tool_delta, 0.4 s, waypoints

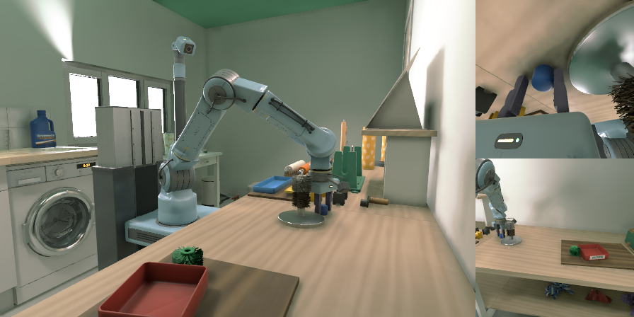R 242 253 836, 1 100 -1, -77 0 -64, 44. Camera 1091, 0 12 99, 100 0 0

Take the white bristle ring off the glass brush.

R499502484500500500524
